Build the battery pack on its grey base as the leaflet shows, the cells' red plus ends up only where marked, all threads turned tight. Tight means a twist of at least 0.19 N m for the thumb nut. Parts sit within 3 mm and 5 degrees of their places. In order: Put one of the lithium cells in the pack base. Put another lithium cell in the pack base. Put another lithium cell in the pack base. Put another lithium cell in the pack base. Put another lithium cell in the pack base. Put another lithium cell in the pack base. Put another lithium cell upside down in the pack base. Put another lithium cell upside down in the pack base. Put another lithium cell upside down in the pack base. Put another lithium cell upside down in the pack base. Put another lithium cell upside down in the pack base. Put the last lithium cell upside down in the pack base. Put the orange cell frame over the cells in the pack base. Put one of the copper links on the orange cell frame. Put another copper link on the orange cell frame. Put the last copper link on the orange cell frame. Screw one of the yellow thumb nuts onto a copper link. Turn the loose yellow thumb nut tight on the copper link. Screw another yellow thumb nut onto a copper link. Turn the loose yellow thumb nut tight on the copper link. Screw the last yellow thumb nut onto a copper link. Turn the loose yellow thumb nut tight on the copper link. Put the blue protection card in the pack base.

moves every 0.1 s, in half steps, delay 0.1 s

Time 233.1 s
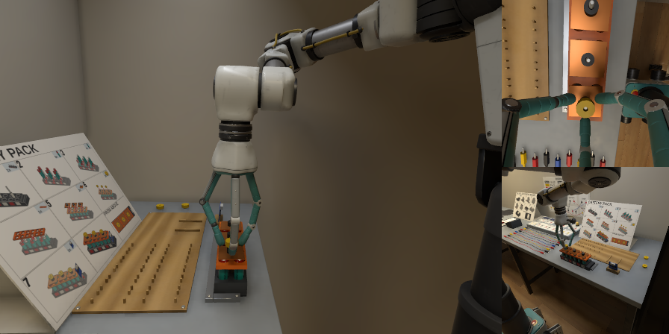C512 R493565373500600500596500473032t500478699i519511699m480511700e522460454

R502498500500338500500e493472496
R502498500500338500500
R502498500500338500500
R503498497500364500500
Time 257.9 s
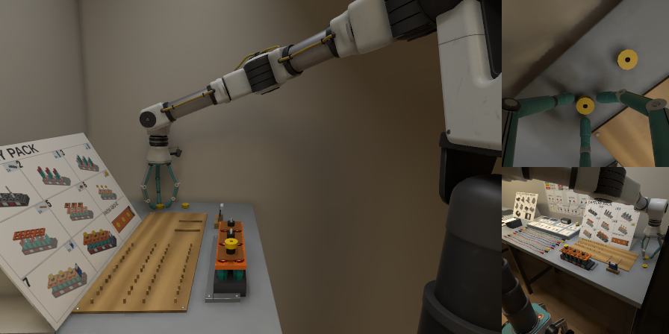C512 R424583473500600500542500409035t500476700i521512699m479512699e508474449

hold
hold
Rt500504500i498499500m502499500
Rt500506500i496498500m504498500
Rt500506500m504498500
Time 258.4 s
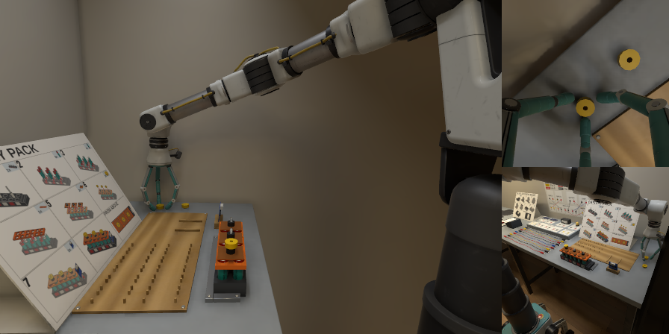C512 R424585473500600500542500409034t500477700i521512699m480512699e508475449

Rt500505500i496498500m504498500
Ri496498500m504498500
Rt500504499i496498499m504498499
Rt500509497i489494496m511493496
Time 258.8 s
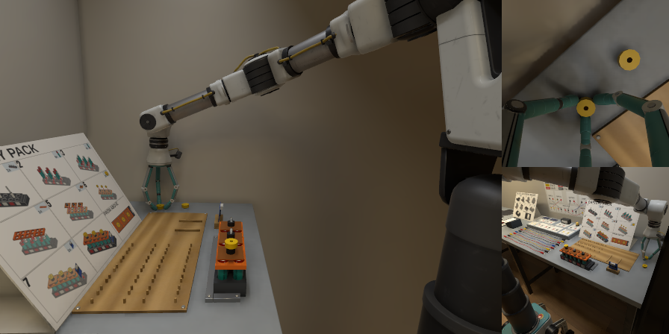C512 R424585473500600500542500409024t500483700i517509699m484509700e508475449

Rt500515495i483490493m517490493
Rt500513496i484491494
Rt500511496i485491494m515491494
Ri486491495m514492495
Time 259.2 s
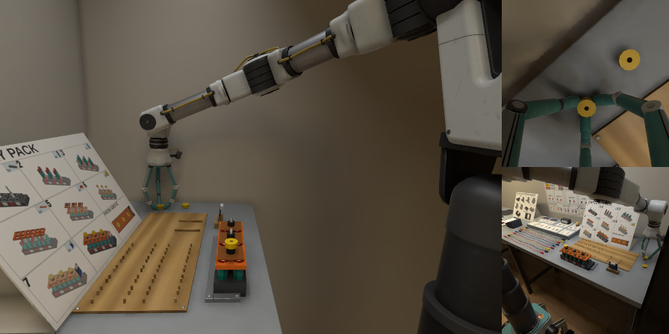C512 R424585473500600500542500409019t500485699i515509699m486508699e508475449

Ri486492495
Ri485491495
Ri484490494m515491494
hold
R503482497e493492496
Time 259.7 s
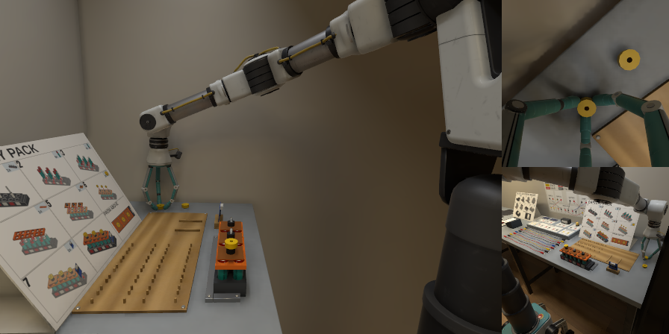C512 R424585473500600500542500409019t500485699i515509699m486508699e508475449

R503456497e500476508
R503420497
R505382497t500512496i483490493m516491494
R507370496
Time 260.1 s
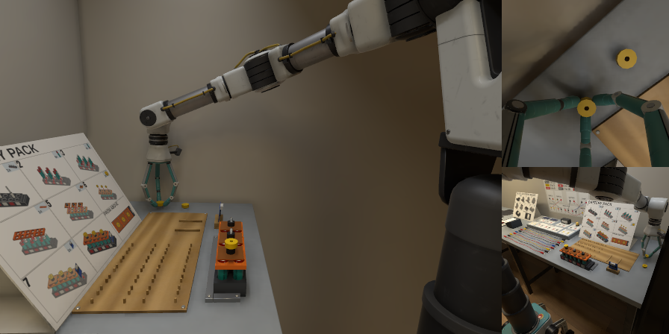C512 R424580473500600500542500409019t500485699i515509699m486508699e509472451

R506378499
R505408497
R503444497
hold
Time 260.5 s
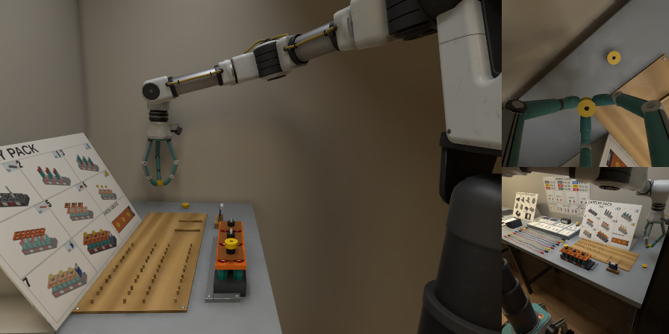C512 R425562473499600500542501409019t500485699i515509699m486508699e514463457

hold
hold
hold
B499500500
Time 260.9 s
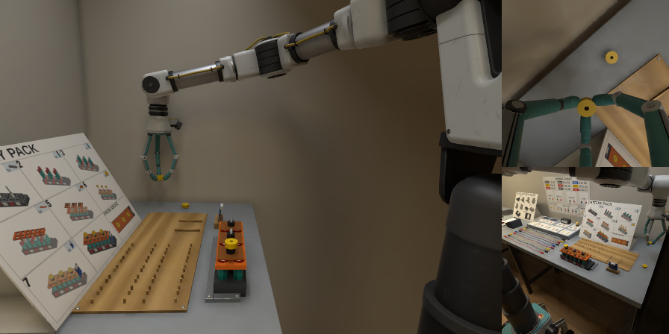C512 R425559473500600500542500409019t500485699i515509699m486508699e514462458

B490500500
B477500500
B465500500
B465500500
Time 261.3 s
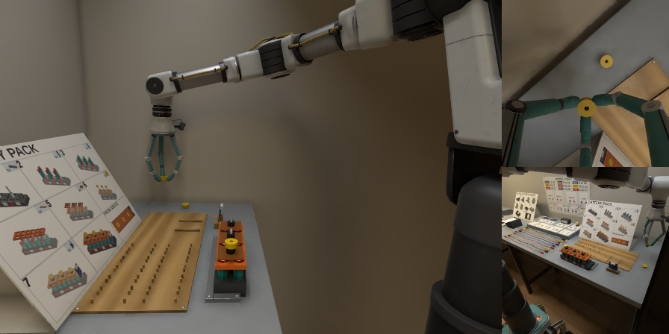C512 R430560473500600500542500409019t500485699i515509699m486508699e518462458

Ri482490493m516492494 B476500500
hold
hold
hold
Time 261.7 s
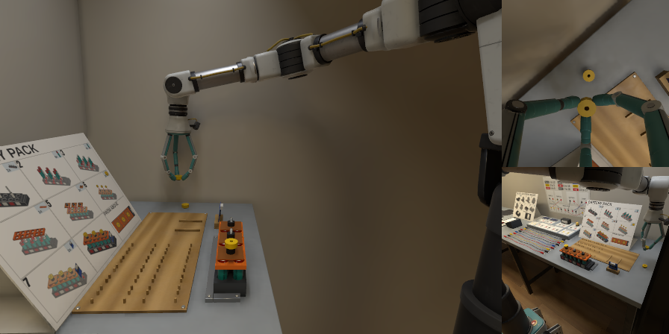C512 R440559474499600500542500409019t500485699i515509699m486509699e528462459

hold
hold
hold
hold
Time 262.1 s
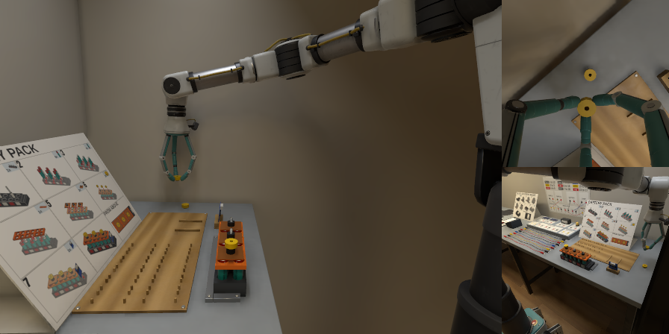C512 R439559474500600500542500409019t500486699i515509699m486509699e528462459

R521496470500480500500
R543496442500460500500
R565496412500438500500
R577498394500426500500
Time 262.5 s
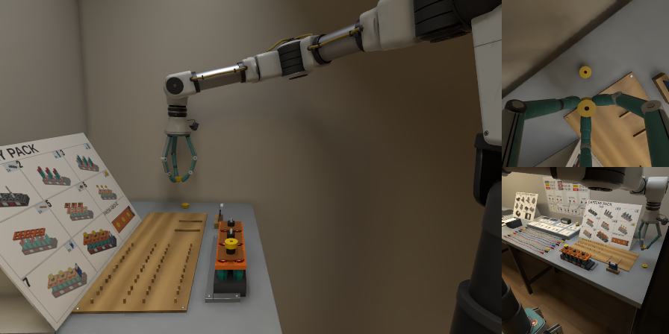C512 R440559471500600500549500413019t500486699i515509699m486509699e531462461

R581498385500418500500
R582500381500416500500
R582498381500414500500
R584498380500414498500e533490518
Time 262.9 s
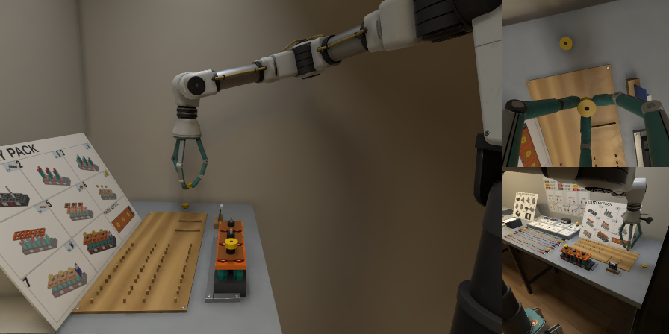C512 R453559452499600501583501445019t500486699i515509699m486509699e540461467

R584498382500414498500
R584498382500416498500
R582498383498416499500
R582500383498416499500
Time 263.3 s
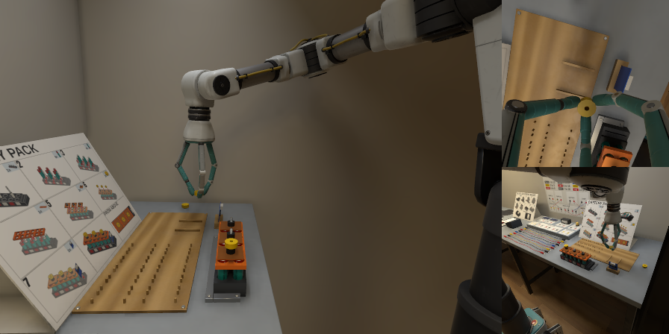C512 R466560433499600501599501488019t500486698i515509699m486509699e546459470

R582500381500414498500t500511497m517492494
R582500381500414498500
R582498381500414500500
R582498383500416498500e484506492
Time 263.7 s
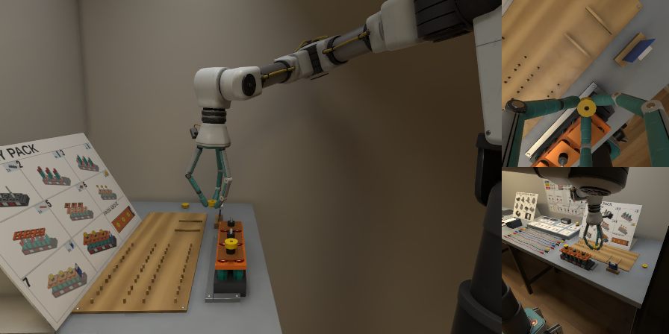C512 R478560415500600501594500535019t500485699i515509699m487509699e546460470

R582498383500416498500t500510497i483491493m515493494e476510487
R579498386500420498500e469512483
R569498403498436500500e476512485
R553498425498458500500
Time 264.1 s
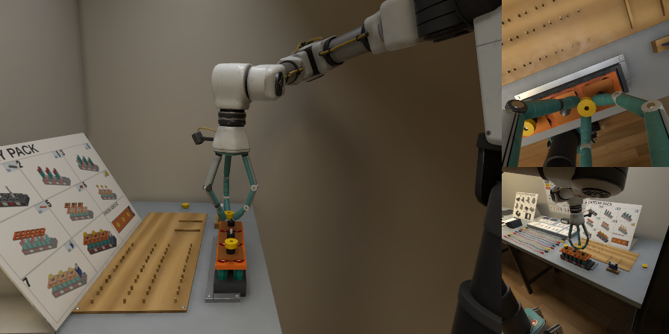C512 R490560396500600501569500572019t500485699i515509699m487509699e542462468

R534498454
R518498475500490498500
R509500487
hold
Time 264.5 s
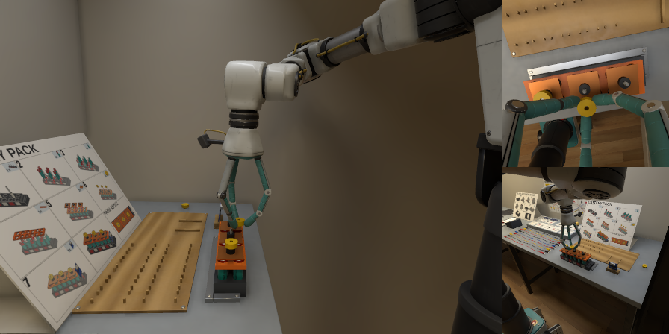C512 R496560389500600500558500581019t500485699i515509699m487509699e539464466

R503498497
hold
hold
Rt501510497i482492493m515492495
hold
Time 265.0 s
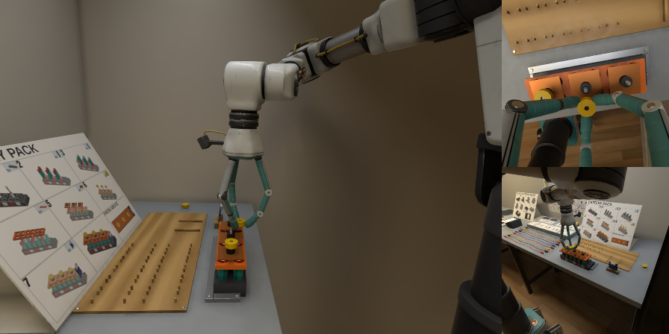C512 R496560389501600500558500581019t500485699i515509699m487509699e538464465

R500498498
R500500498
hold
hold
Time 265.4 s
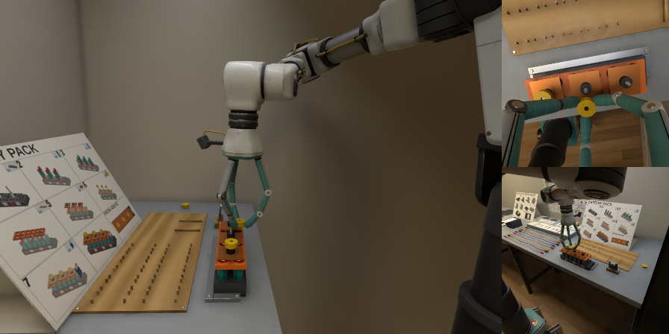C512 R496560389501600500558500581019t500485699i515509699m486509699e538464465

R502498500
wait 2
R485500499500500502500
R473500499t501509497i484491493m515493494
R471502499t501509497
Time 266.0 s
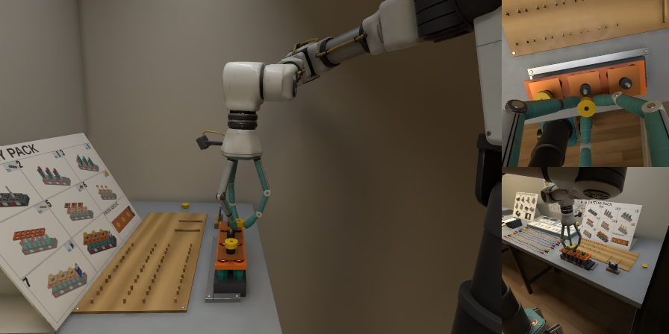C512 R495561389500600500558500581019t500485699i515509699m486509699e538464465

R481504499t501509497
R493506498t501511497i481490493m516492494
R501508498t501512496i480490492m518492493
R503510497t501512496
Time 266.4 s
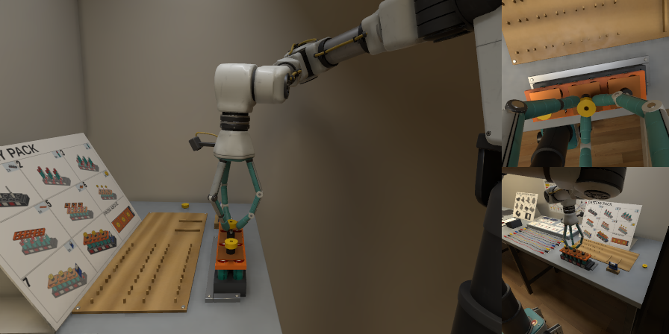C512 R491562389500600500558500581019t500485699i515509698m486508699e537464464

R503512497t501512496
R501510498
R502506500
R502502500
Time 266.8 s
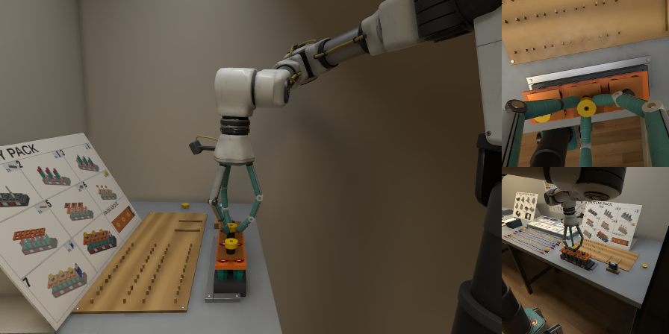C512 R491564389500600500558500581019t500485699i515509698m487509699e536465464

hold
Rt501512496i480489492m518491493
Rt501512496
Rt501512496
Rt501512496
R502500500500528500500
R502498500500574500500
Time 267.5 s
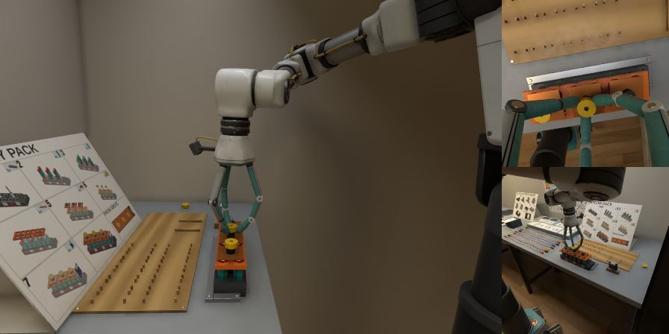C512 R491564389500600500558500581019t500485699i515509698m487509699e536465464

R500498500500618500500
R500498500500646500500e509508504
R500500500500658500500
R500498500500660502500
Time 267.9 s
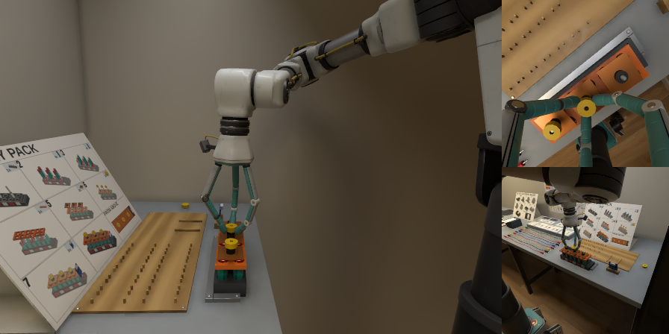C512 R491564389500600500594500534019t500485699i515508698m487509699e537467464

R500500502500662500500
R502498501500662500500e509508504
R502500501500662500500
R502498501500662500500t501512496i479490492m518490493
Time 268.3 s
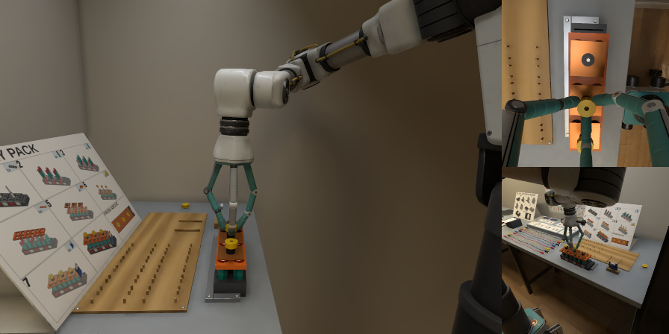C512 R491564389500600500586500450019t500485699i515508698m487509699e538469464

R504498501500662500500
R504498501500662500500
R504500501500662500500e509508502
R504500499500662500500
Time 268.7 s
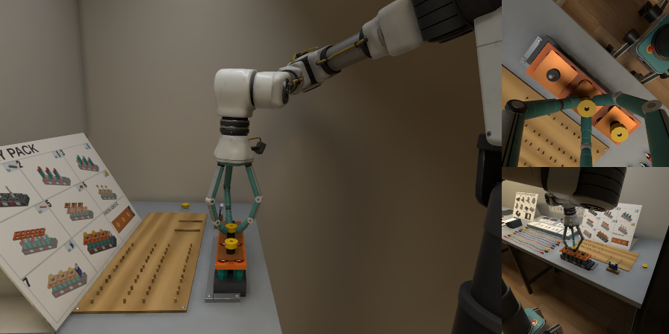C512 R491564390500600500517500401019t500486698i515509698m487509699e539471465

R506498499500662500500
R506498499500662500500
R506498499500662500500
R505500497500662500500t501512496i479491492m518489492e509508504
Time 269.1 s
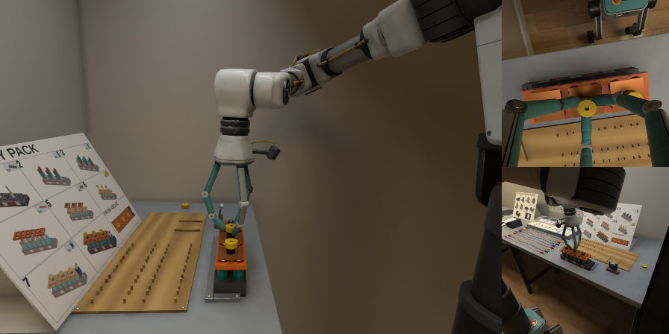C512 R491564390500600500443500418019t500486698i515509698m487509699e540472465

R505498497499662502500t501511497
R503498495499662502500
R503498495498662500500t501512497i478490492m518489493
R503500495500662500500
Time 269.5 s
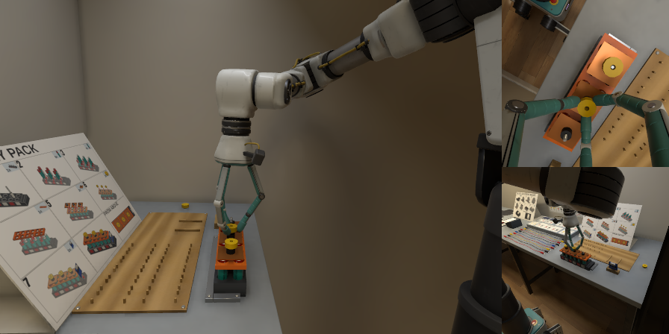C512 R492564390499600500400499491019t500486699i515509698m487509698e541474465

R503500495500662500500t501512496i479491492m517490493
R501500496500662500500t501511496i480491492m516490493e506510500
R501498496500662500500t501510497i481492493m515491494
R501498496500662500500
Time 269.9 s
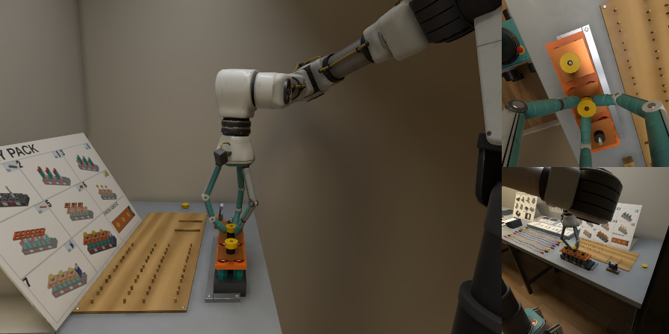C512 R492564389500600500437500578019t500486699i515509698m487508698e542477464

R501498498500636502500t501511497i480490493m516491494
R501500498500590502500
Rt501511497i481491493
hold
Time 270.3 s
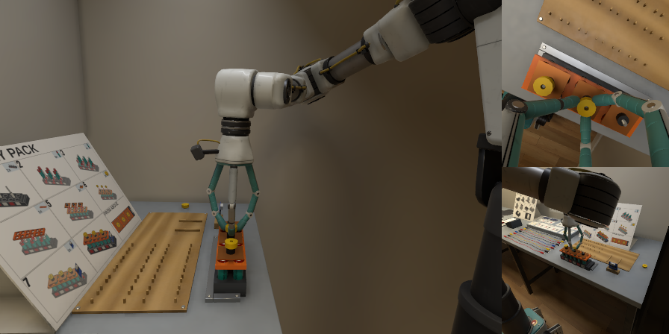C512 R492564389500600500501500600019t500485699i515509698m487508698e543479464

Rt501510496i482492493m515492494
Rt501510497i482492494m514492495
Rt501508498i487494496m511494497
R501498498500498500500t500503500i495498499m504498499
R501498498500488500500t500499500i501500500m499500500
R502500500500450500500t500499500i501501500m499500500
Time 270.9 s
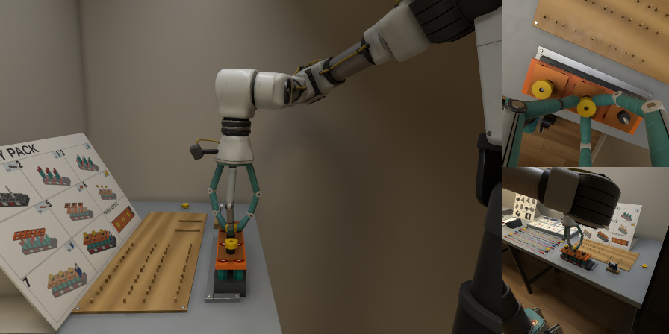C512 R492564389499600500505500600020t500485699i516509699m486509699e543480464

R502500500500406500500t500498500i501501500m499501500
R502498500500372500500t500498500i502501500m499501500e500480506
R502498500500356500500t500497500i503501500m498502500
R502496500500350500500
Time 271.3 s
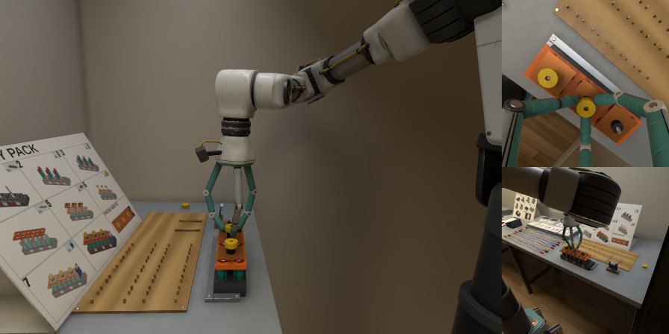C512 R492564389500600500467500594025t500482699i517511699m484510699e543479464

R502498500502348500500t500497500i501500500
R500496500502348500500i499500500m499500500
R501498498502348500500i499500500m499500500e495480503
R500498498500348500500t500499500m499500500
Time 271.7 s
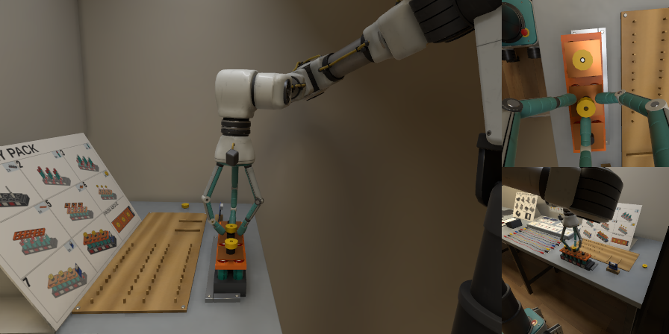C512 R492564389500600500409500540030t500479699i519511699m482511699e542476464

R501498498500348500500i500500501
R502498500500348500500
R501498498500348500500m499500500
R501498498502348500500
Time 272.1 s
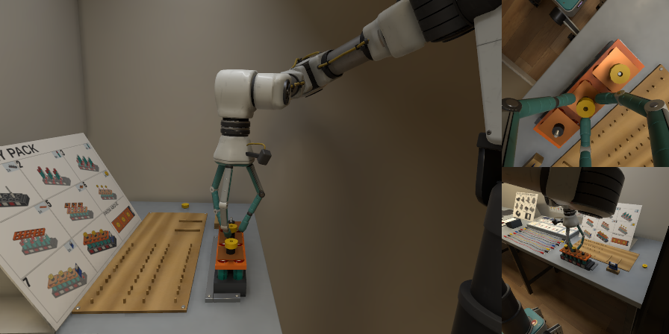C512 R491564389500600500408500460031t500478699i519511700m481511699e541474464

R503498497502348500500e497482505
R503498497502348500500
R503496497500348500500
R501496498500348500500
